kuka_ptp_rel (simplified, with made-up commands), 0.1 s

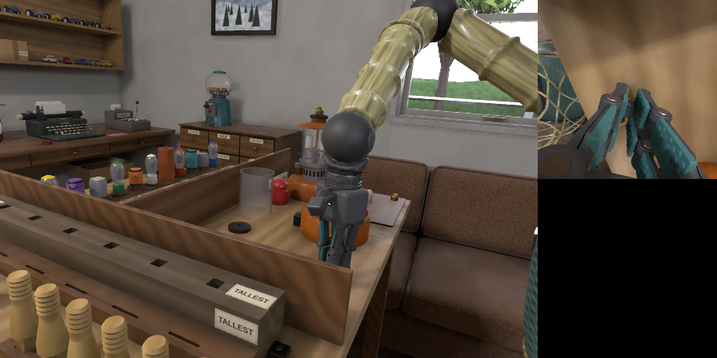R joints 124 5 65 120 -67 -57 29, 469 174 44, 0 -1 -100, 95 -31 0, 11. Torso joints 507. Camera 170 702 358, 64 -72 -27, -73 -68 5

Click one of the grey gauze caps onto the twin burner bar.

PTP_REL {A1 -0.12, A2 -0.15, A3 -0.25, A4 0.01, A5 -0.23, A6 0.26, A7 0.12}
GRIP(0.0)
